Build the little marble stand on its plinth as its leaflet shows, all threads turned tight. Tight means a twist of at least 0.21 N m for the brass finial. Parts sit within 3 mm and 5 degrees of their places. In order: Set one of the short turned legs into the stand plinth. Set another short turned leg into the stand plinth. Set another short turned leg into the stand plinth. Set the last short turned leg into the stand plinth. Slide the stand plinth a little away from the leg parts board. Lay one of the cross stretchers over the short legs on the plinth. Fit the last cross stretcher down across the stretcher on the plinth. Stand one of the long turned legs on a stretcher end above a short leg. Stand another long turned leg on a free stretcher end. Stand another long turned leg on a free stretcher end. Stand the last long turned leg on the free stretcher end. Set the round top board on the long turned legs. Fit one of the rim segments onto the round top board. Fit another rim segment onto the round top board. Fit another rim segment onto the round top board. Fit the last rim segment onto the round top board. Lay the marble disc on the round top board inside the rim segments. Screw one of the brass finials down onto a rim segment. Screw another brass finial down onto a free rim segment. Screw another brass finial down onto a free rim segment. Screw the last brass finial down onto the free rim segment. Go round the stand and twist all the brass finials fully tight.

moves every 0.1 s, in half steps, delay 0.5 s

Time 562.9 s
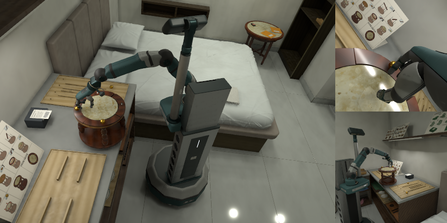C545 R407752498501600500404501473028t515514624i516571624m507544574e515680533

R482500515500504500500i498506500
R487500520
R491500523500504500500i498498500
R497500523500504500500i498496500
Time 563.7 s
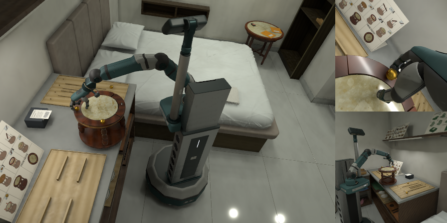C545 R400752497502600501404502473036t515514624i516588626m507544574e510684532

R520498499i502493500
R521498493
R518500485500498500500
R513500478500496500500
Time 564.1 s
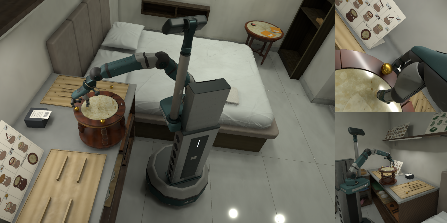C545 R401752502502600501403502475035t515514624i513584625m507544574e512682534

R508500473500494500500i502499500
R502500471i502502500
R495502475500496500500i502505500
R489502479i501508500
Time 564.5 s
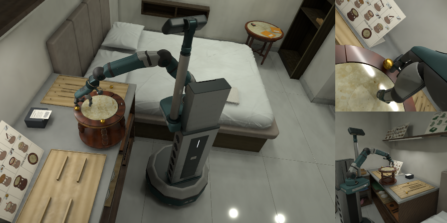C545 R405752502502600500403502475031t515514624i514578625m507544574e515679534

R484502484i500509501
R479502491i499511501
R478502499i498513501
R477502509i498513500
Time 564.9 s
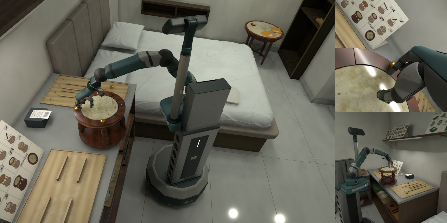C545 R406752498501600500404501473028t515514624i516572625m507544574e515680532

R480500517500502500500i498510500
R483500524500504500500i498505500
R491500525500504500500i497500500
R499500522500504500500i498497500
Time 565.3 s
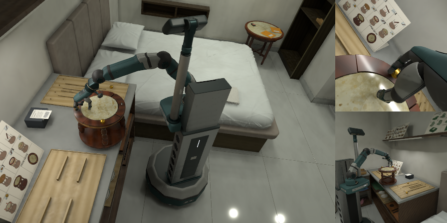C545 R404752494502600500404502472030t515514624i517575625m507544574e512683531

R505498520500504500500i499495500
R511500519i500493500
R516500514500502500500i500493500
R519500507i501492500
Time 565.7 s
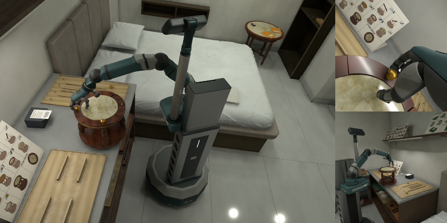C545 R400752498502600501404502473036t515514624i516588625m507544574e510684532

R520498499
R521500493500498500500i502493500
R518498485500496500500
R513500480
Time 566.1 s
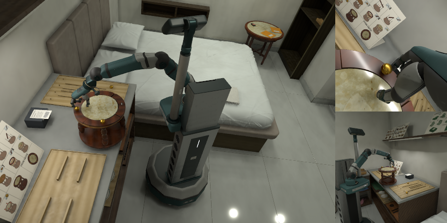C545 R401752502502600501403502475035t515514624i514584625m507544574e512682534

R508500473500496500500i502499501
R502500471500494500500i502502501
R493500475i502506501
R487502480i501508501
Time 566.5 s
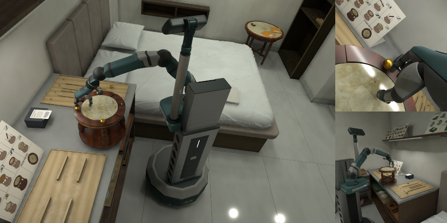C545 R405752502502600500403501475032t515514624i514578625m507544574e515679534

R484502486500498500500i500510500
R481502491i499511500
R476502499i499512500
R475502509500502500500i498512500
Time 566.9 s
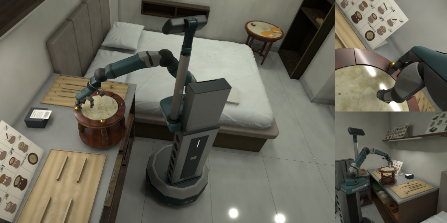C545 R406752497501600500404502472028t515514624i516572625m507544574e515680532

R480500517500504500500i498509500
R485500522i498505500
R491500523500504500500i497500500
R499500522500504500500i498497500
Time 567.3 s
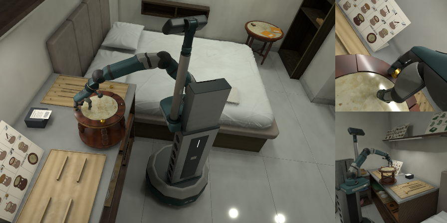C545 R404752494502600501404502471030t515514624i517575625m507544574e512683531

R505498522500504500500i498495500
R511498521i499494500
R517500520500502500500i500493500
R521500517500502500500i501493500
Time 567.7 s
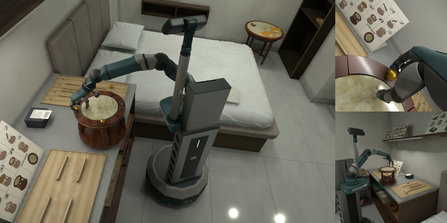C545 R400752498502600501404502473036t515514624i516587625m507544574e510684532

R514498512i501494500
Ri501497500
Ri501500500
hold
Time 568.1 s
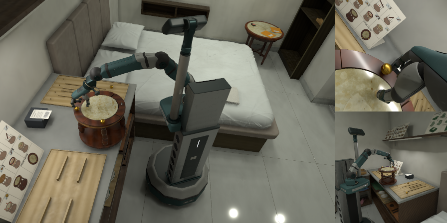C545 R401752502502600501403502475035t515514624i513584625m507544574e512682534

hold
Ri500501500
hold
R500498498
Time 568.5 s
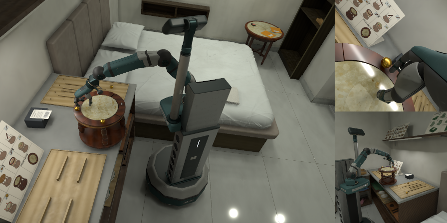C545 R403752504502600501403502476031t515514624i514578625m507544574e514680534

hold
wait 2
R504500499
R505500495
R507498493
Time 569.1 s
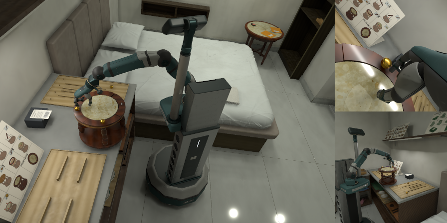C545 R403752503502600501403502476032t515514624i515579625m507544574e514681534

R509498491500498500500
R511500490
R511500488500498500500
R508502487500498500500i501501500
R508502485
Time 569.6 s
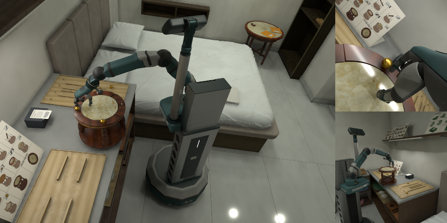C545 R404752503502600500403502476032t515514624i515580625m507544574e514680534

R506502483500496500500i502502501
R504502483i502503501
R502502484i502505501
R500502484500498500500i502507500
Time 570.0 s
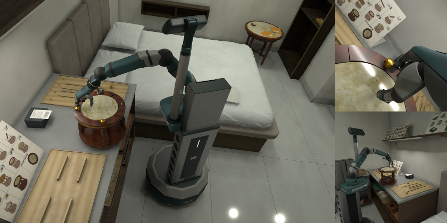C545 R406752502502600500403502475031t515514624i514577625m507544574e516679534

R498502484500496500500
R496502484i500508500
R492502487i499509501
R490500489i499510501
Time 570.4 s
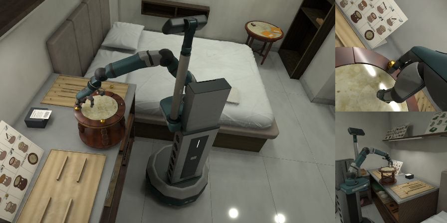C545 R407752499501600500404501474030t515514624i516575625m507544574e516679533

R488500489500498500500
R487502494i498511500
R486502498
R486500500i497507499
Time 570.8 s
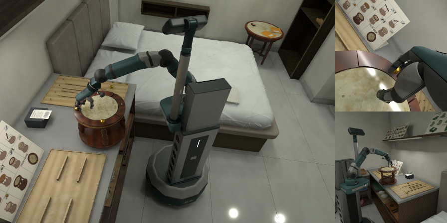C545 R407752496501600500404501472030t515514624i517575625m507544574e515680532

R486500502i497505499
R487500506500502500500i498502499
R487500508i498499500
R489500508i499496500
